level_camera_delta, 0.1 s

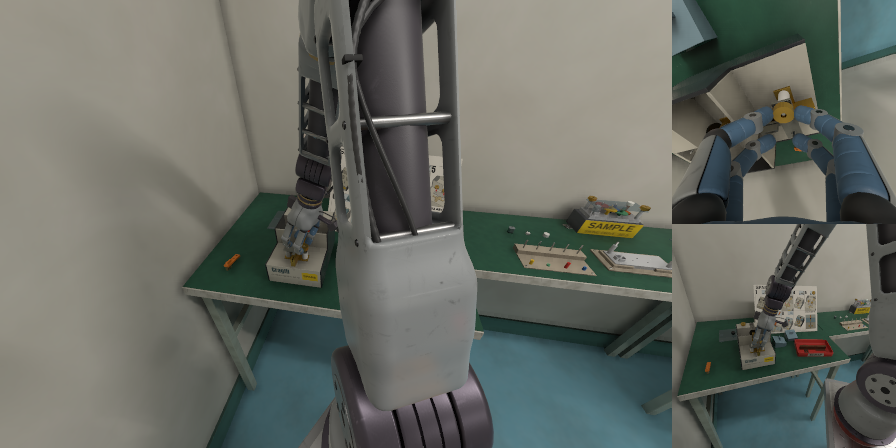R -102 461 534, -26 96 13, -45 0 -89, 21, tips 19 -18 147, 18 19 147, -18 18 147, -18 -18 147. Base. Head -50 37. Camera 1388, 0 60 80, 100 0 0

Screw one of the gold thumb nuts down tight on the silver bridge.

R501500502500511500484t500501500i500496498m500496498r500503499 B500500500
